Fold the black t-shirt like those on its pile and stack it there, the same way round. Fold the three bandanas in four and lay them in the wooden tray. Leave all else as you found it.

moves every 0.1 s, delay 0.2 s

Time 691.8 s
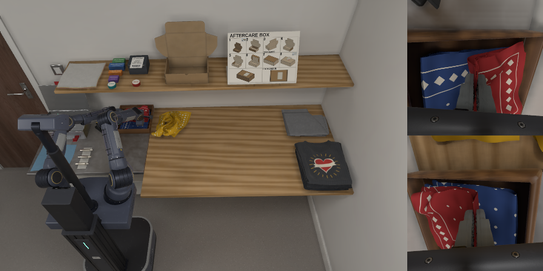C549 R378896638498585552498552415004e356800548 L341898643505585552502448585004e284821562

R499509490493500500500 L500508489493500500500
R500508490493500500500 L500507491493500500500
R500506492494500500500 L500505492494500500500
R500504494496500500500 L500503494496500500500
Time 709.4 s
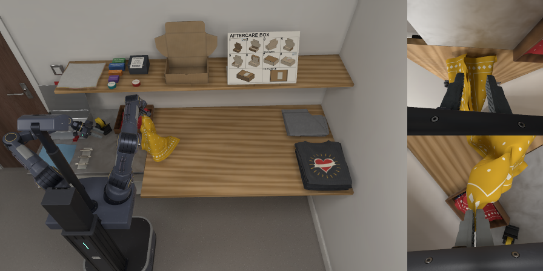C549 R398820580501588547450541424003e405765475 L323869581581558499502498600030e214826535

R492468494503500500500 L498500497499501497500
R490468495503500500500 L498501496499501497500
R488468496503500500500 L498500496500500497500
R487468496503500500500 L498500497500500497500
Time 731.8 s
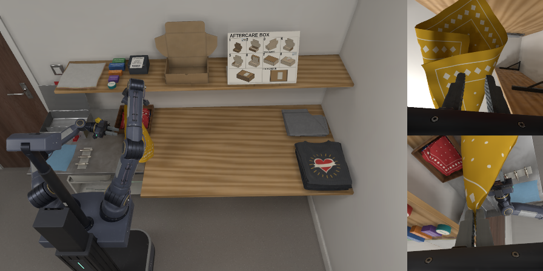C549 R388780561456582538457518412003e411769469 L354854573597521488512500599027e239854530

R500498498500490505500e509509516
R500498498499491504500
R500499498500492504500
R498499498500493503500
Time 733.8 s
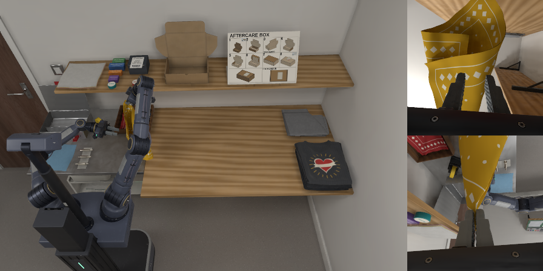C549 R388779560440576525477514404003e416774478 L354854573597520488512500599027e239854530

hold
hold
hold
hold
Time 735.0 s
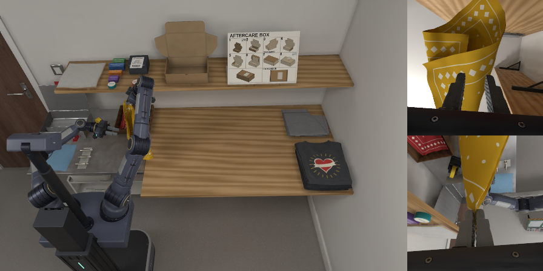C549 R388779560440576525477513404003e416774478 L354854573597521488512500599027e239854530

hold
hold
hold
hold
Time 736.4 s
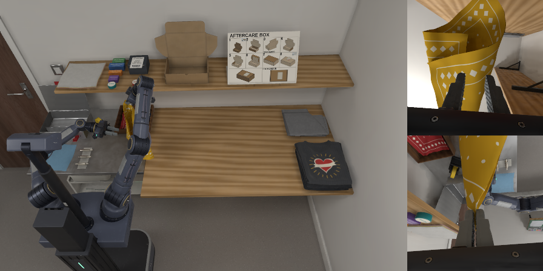C549 R388779560440576526475513404003e416773477 L354854573597521488512501599027e238854529

R499499500500510500500 L495494495500495500500
R500499500500510500500 L495494495500495500500
R500499501500511499500 L495494494500496500500e492498495
R500500501500511499500 L495494494500496500500
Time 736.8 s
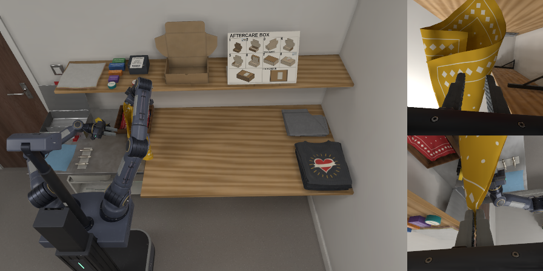C549 R387779561444576533464513408003e415771473 L352852571598521494506500600027e234852527

R499499501501511500500 L496494495500495500500
R500499500501511500500 L496494495500495500500
R500499500500511500500 L497493495500496500500
R500499501500511500500 L497493494500496500500
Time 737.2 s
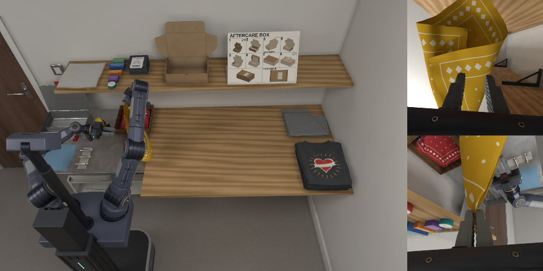C549 R388779562450576542449514415003e413769467 L350850570598521501499500600027e229850525

R500499501500511500500 L497493494500495500500
R500499500500510500500 L497493495500495500500
R500499500500510500500 L497493495501496500500
R500499501500511500500 L498493495501496500500
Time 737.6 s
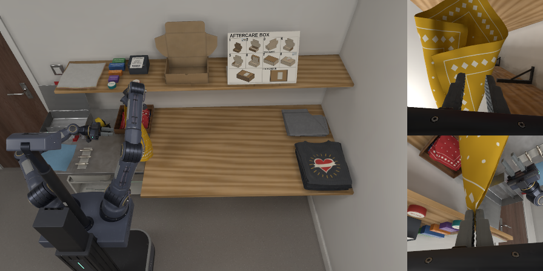C549 R388779563458576549436514424003e411767463 L349847568598521507492500600027e226845522

R499499501500511500500 L498493494500495500500
R500499500501511500500 L498493495500495500500
R500499500501511500500 L498493495500496500500
R500499500500511500500 L499492495500495500500
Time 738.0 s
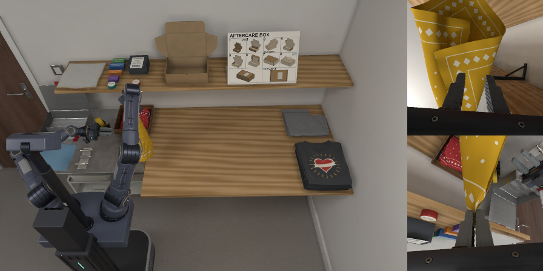C549 R388779564466576555425513435003e409766460 L348844566597521514486500599027e223839520

R500500501500510500500 L499492495500494500500
R500499501500511500500 L500492494500494500500
R500499500500511500500 L500492495501495500500
R500499500500511500500 L501492495501495499500
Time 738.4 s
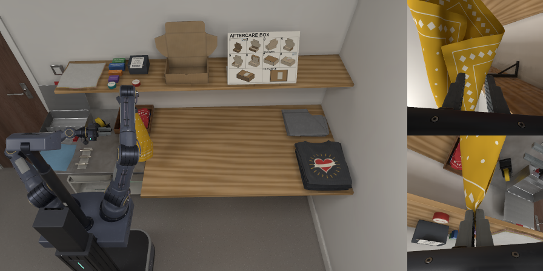C549 R388779564475576560416514448003e408765457 L347842564595521522478500598027e221831517

R500499501500510500500 L501492495500494499500
R500499501500510500500 L501492494500494500500
R500500500500511500500 L501492494500494500500
R499500500500511500500 L502492494500495499500
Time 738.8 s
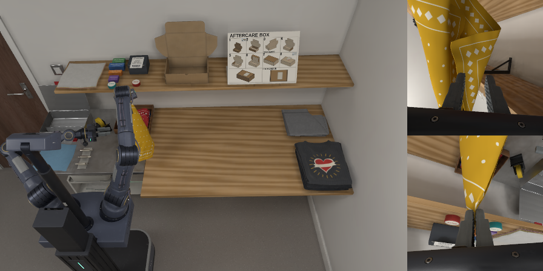C549 R388778565485576563409513462003e408765457 L348838563593520529470500595027e221820514

R499499501500511500500 L502492494501495499500
R500499501500511500500 L502492495501494500500
R500499501501511500500 L503491494500494500500
R501499500501510500500 L503491494500494500500
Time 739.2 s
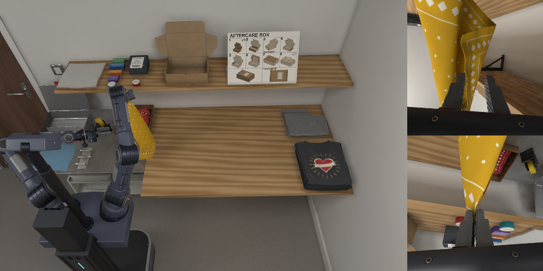C549 R388779566495576564404513477002e408765458 L348835561591519537462500593027e224808510

R500499500500510500500 L503491495500494499500
R500500501500511500500 L504491494500495499500
R499499501500511500500 L504491495501495500500
R500499500500509500500 L503492495501495500500
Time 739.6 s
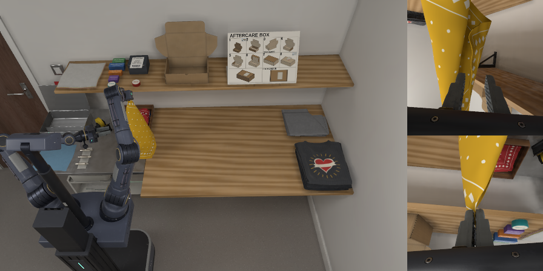C549 R388778567505576565401513492002e408766461 L349832559587519545454500589027e230794504

R500499500500508500500 L502493495500495500500
R500500500500506500500 L502495497500497500500
R500500500500504500500 L501496498500498500500
L500498498
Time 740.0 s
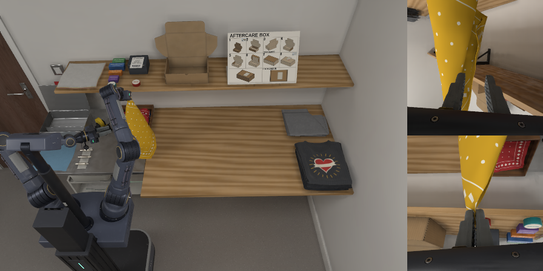C549 R388778567514576563401513506002e407766464 L351829557584518552448500585027e237784499

hold
hold
hold
hold
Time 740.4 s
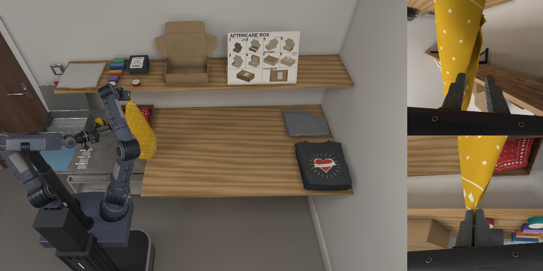C549 R388779568516576563401513509002e407766465 L351828557583518553446500584027e238782498

hold
L500499499
hold
hold
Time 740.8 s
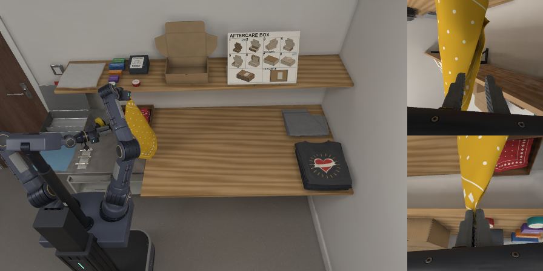C549 R388779568516576563401513509002e407766465 L351828557583518553446500584027e238782498

hold
hold
hold
hold
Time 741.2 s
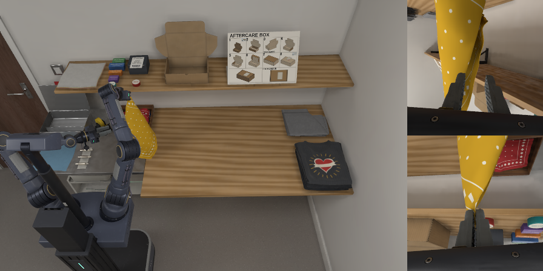C549 R388779568516576563401513509002e407766465 L351828557583518553446500584027e238782498

hold
hold
hold
hold
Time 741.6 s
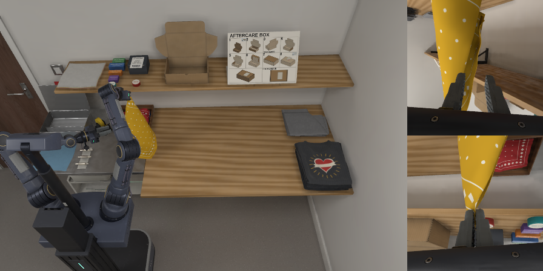C549 R388779568516576563401513509002e407766465 L351828557583518553446500584027e238782498

hold
hold
hold
hold
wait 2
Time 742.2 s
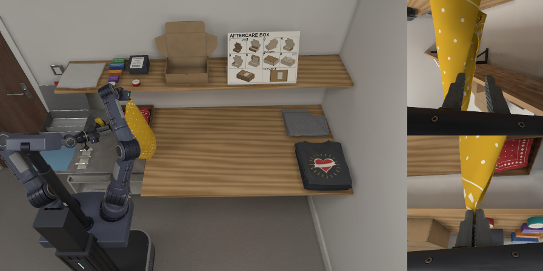C549 R388779568516576563401513509002e407766465 L351828557583518553446500584027e238782498

hold
hold
hold
hold
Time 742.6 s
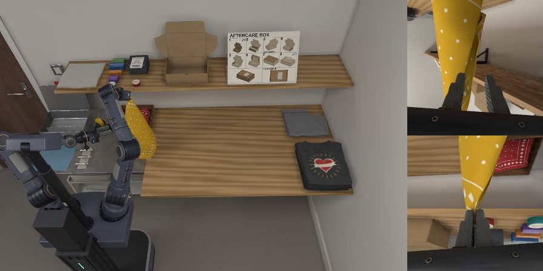C549 R388779568516576563401513509002e407766465 L351828557583518553446500584027e238782498

hold
hold
hold
hold
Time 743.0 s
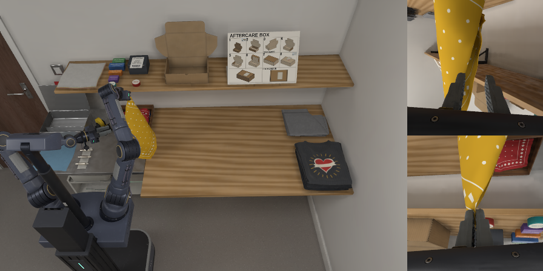C549 R388779568516576563401513509002e407766465 L351828557583518553446500584027e238782498

hold
hold
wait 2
L501500501
L502500503500501500500
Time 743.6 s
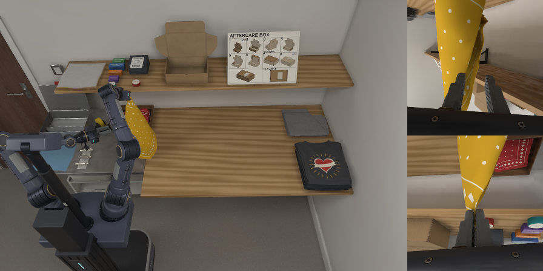C549 R388779568516576563401513509002e407766465 L351828557583518553446500584027e238782498

L503501506
L504502508499502501497
L507502509499502502500
L508502511499503502500
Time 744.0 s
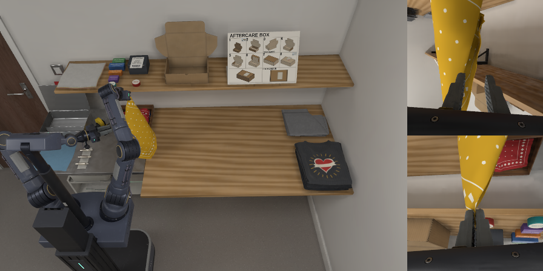C549 R388779568516576563401513509002e407766465 L352828559583519552447500585027e238784500

R500499498 L509502511499503502500
L509502511499503502500
L510503509
L510503509499502501500
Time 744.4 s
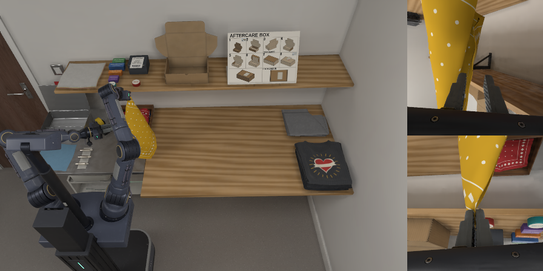C549 R388779568516576563401513509002e407766465 L356829564585522548451500587024e240787505

L510503509499503502500
L510503509499503502500
L511503507499502502500
L512503506499501502497
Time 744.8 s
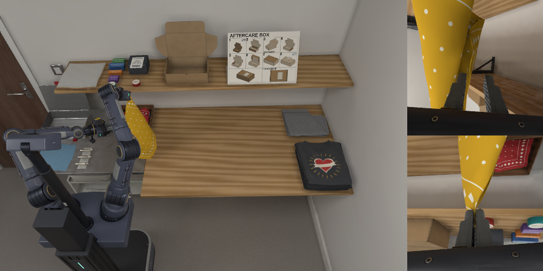C549 R388779568516576563401513509002e407766465 L361831568586525544454500589024e242791511

L512504505499501501497
L512504506499501501500
L513504506
L514503505500500501500
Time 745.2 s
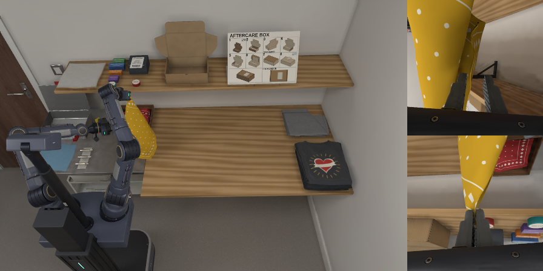C549 R388779568516576563401513509002e407766465 L366833571587528542456500590021e247792515

L513503505500500501500
L512503505
L511504504
L509502504
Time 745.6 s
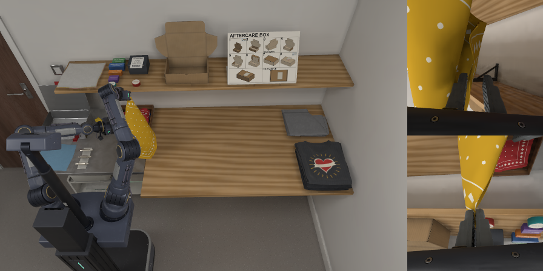C549 R388779568516576563401513509002e407766465 L372835574586529541457500590021e253793518

L506502502
L504500501
hold
hold
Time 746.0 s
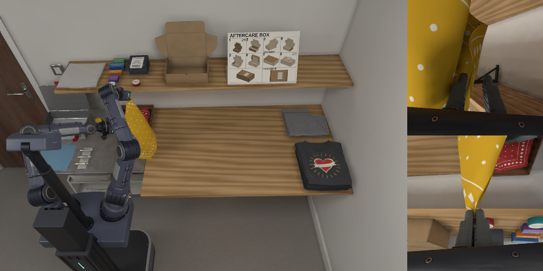C549 R388779568516576563401513509002e407766465 L376836576586529541457500590021e257794520

L499500499
hold
hold
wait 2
L499499499
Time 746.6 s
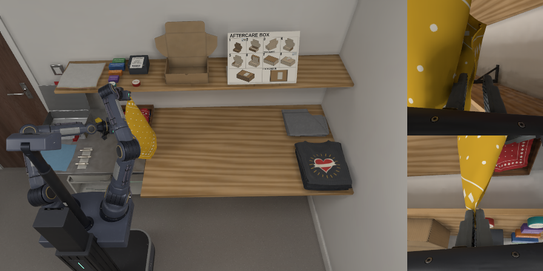C549 R388779568516576563401513509002e407766465 L376836576586529541457500590021e258794521

hold
hold
hold
hold
